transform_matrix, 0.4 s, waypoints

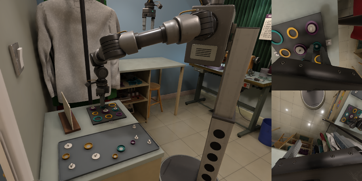R 457 -25 488, 0 0 -100, 0 100 0, 110. L 557 358 40, 0 0 -100, 51 -86 0, 23. Base. Camera -74 1021 504, 47 -80 -38, -85 -52 3
right matrix: -1.000 0.000 -0.001 0.457 0.000 1.000 -0.001 -0.025 0.001 -0.001 -1.000 0.488; gripper: 0.110
left matrix: 0.860 0.511 0.002 0.557 0.511 -0.860 -0.002 0.358 0.001 0.003 -1.000 0.040; gripper: 0.023
base: 0.000 0.000 0.000

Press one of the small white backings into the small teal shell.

right matrix: -1.000 0.000 0.000 0.456 0.000 1.000 0.000 -0.025 0.000 0.000 -1.000 0.488
left matrix: 0.803 0.596 0.002 0.419 0.596 -0.803 -0.002 0.390 0.000 0.002 -1.000 0.063; gripper: 0.018
